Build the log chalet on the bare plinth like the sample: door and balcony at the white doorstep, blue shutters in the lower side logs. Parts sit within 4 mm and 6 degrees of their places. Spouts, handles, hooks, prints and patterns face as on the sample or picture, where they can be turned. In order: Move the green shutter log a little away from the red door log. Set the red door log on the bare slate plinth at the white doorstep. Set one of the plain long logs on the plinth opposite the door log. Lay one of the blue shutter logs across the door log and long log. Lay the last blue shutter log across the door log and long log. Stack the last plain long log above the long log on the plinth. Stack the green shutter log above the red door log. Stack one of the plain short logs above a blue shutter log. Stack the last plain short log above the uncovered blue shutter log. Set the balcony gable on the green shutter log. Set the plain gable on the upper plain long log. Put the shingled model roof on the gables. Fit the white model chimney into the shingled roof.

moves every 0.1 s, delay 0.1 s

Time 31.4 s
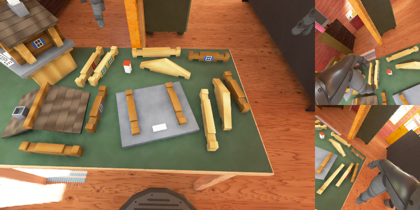C556 R568538306500600500501500600096t515488623i524605624m506606625r490540567l478539560e632525250 L463550353499600504533504406053t515488624i524421626m506418625r490460567l478461560e403524292

L489526512503480501500t500491500i500505500m500505500
L489525511502480501500t500498500i500503500m500505500
L489525511502480502500t500498500
L489525511502480502500t500498499i500503499r500500499l501500499
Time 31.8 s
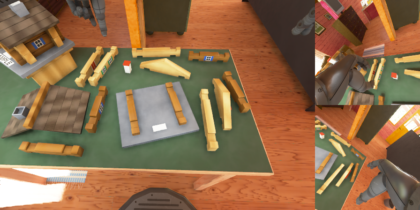C556 R568539306500600500501500600096t515488623i524605624m506606625r490540567l478539560e632525250 L458561358496600506558508419039t515481624i524427626m506426625r490460567l478461560e407528295

L490525511502481502500t501488498i499507499m500506499r500500497l501500498e514503508
L490525511502481502500t500498500i500501500m500501500r500500499l501500500e515499507
L490524512502481502500t500492499i500503500m500505499r500500499l500500499e518495507
L489526512502480502500t499505501i500496500m501498500r500500501l500500501e520501509
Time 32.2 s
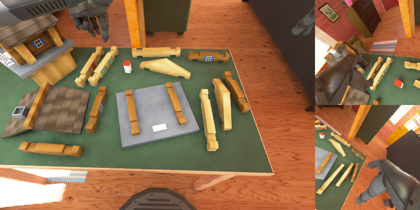C556 R568539306500600500501500600096t515488623i524605624m506606625r490540567l478539560e632525250 L455570362491599507575511435029t516475624i523431625m506430625r490460565l479461559e411528298

L488527512502480502500i500497500r500500501e520507510
L488531512502480503500e522509510
L488534513501481503500e524511510
L488534513501483502500e523516510
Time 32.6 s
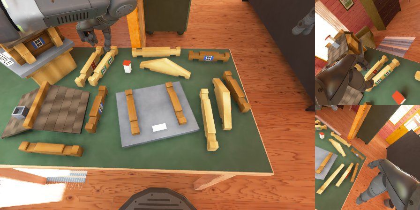C556 R568538305500600500501500600096t515488623i524605624m506606625r490540567l478539560e632524250 L449584368485599506591516461035t515478624i523428625m507428625r490460566l479461560e421531302

L490530509501487501500e517518508
L493523505501492501500
L496512502
L498505500
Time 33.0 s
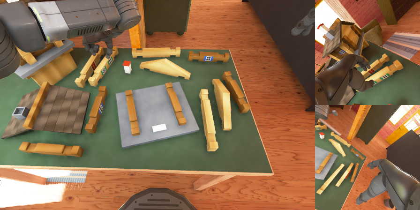C556 R568539306500600500501500600096t515488623i524605624m506606625r490540567l478539560e632525250 L446594371483598504595517474035t515478624i523428625m507428625r490460566l479461560e426537305

hold
hold
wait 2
L498498498
hold
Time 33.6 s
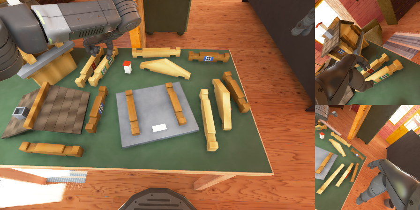C556 R568539306500600500501500600096t515488623i524605624m506606625r490540567l478539560e632525250 L446594371483598505595517474035t515478624i523428625m507428625r490460566l479461560e426537305

hold
hold
L500495499
L501490499
L503480498
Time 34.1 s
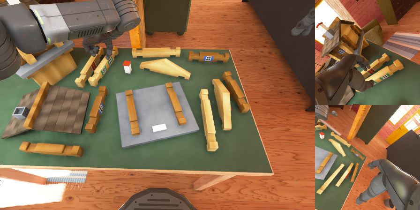C556 R568539306500600500501500600096t515488623i524605624m506606625r490540567l478539560e632525250 L446594371483598505595517474035t515478624i523428625m507428625r490460566l479461560e426537304

L503476498
L501496499
L498524500500499500500
L496535501
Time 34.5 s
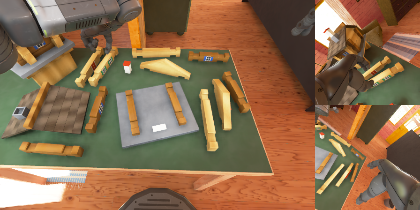C556 R568539306500600500501500600096t515488623i524605624m506606625r490540567l478539560e632525250 L447590371483598505595517474036t515478624i523428625m507428625r490460566l479461560e426537305

L496527501e502512502
L497513499
hold
L499499499
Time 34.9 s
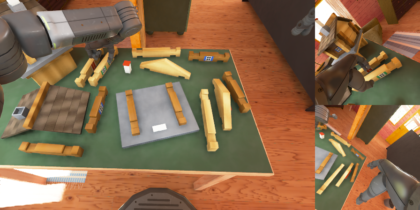C556 R568539305500600500501500600096t515488623i524605624m506606625r490540567l478539560e632525250 L446599371483598505595518474036t515478624i523428625m507428625r490460566l479461560e427540305

hold
hold
L499508499
L498516500500501499500
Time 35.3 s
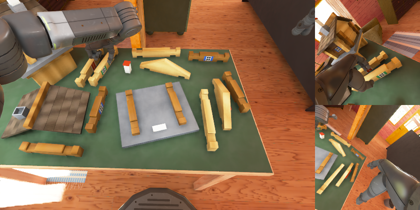C556 R568539306500600500501500600096t515488623i524605624m506606625r490540567l478539560e632525250 L446599372483598505595518474036t515478624i523428625m507428625r490460566l479461560e427540305

L496521500
L495518500
L496511499
L498504499
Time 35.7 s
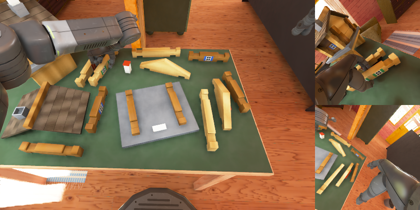C556 R568539305500600500501500600096t515488623i524605624m506606625r490540567l478539560e632525250 L445607372484599504595517473035t515478624i523428625m507428625r490460566l479461560e426544305

hold
hold
hold
Lt500495500i500505500m500505500
Li500510500m500510500
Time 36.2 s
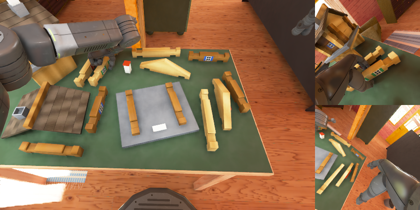C556 R568539305500600500501500600096t515488623i524605624m506606625r490540567l478539560e632525250 L445608372484599505595517473034t515478624i523428625m507429625r490460566l479461560e426545305

Lt500495500m500504500
Lt500496500i500505500m500505500
Lt500496500i500502500
Lt501494499i500503499m499503499
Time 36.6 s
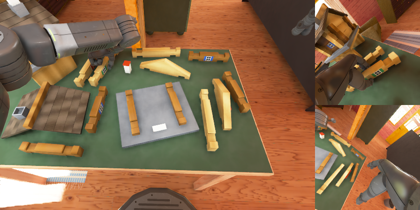C556 R568539305500600500501500600096t515488623i524605624m506606625r490540567l478539560e632525250 L445608372484599505595517474022t515473624i524436625m507436625r490460566l479461560e426545305

Lt502479493i498512496m499509496r500500498l500500498
Lt504466485i497518493m499516492r500500497
L500497499m499515493l501500497
L500494499t504469487i498518494r500500497l501499497
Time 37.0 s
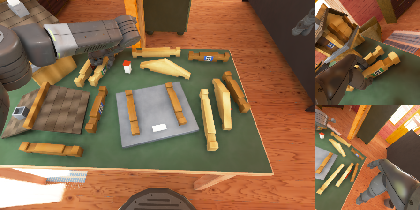C556 R568539305500600500501500600096t515488623i524605624m506606625r490540567l478539560e632525250 L445608372484599505595517474017t515469624i523437625m506437624r490460563l479461558e426544305

L501487499t503471488m499514494r500500497
L503479499t503474490i498517495m500513495r500500497l501500498
L507474500500500499500t502477492i498513496m500511496r500500497l500500498
L512475502499500497500t502482494i498511496m499508497l500500498e509488501
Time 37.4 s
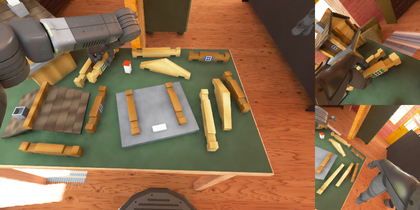C556 R568539305500600500501500600096t515488623i524605624m506606625r490540567l478539560e632525250 L447601372484599505595516473017t515470624i524438626m507437625r490460560l479460555e426541305

L512485504499500496500t502486496i498508497m499506498r500499497l500500498e511492502
L506501504t501490497i499507498m499505498l500499498
L501511502t501491497i499506498m500504498
L498510500500500499500t501489497i499507498r499499499l500499499
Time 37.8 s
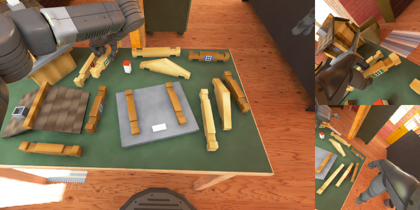C556 R568539305500600500501500600096t515488623i524605624m506606625r490540567l478539560e632525250 L450599373488599503596513473019t514472624i524438625m506437625r490459557l479459552e429540306

Lt502486496i499508497m500506498l500499499
L499500499t503480494i499510496m500508497r500499499
Lt503478493i498511496m500509497r500499499
Lt503477493i498511497r500498499
